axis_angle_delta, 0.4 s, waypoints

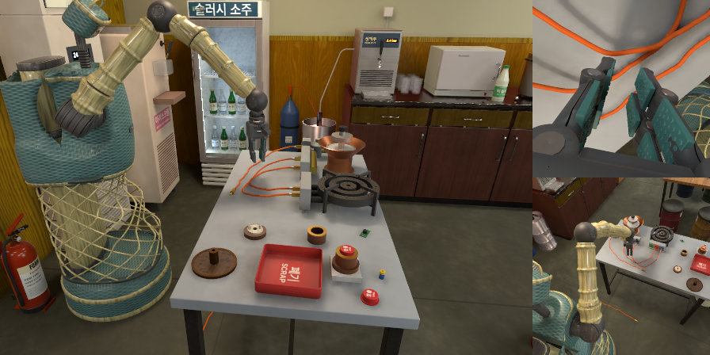R 783 -263 894, 0 0 -100, -97 -25 0, 25. Camera 749 -1649 1448, 5 90 -43, 100 -5 0

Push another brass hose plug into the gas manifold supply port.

position: -6.0 -8.2 -0.1; rotation: 0.00 0.02 -1.00 25.3
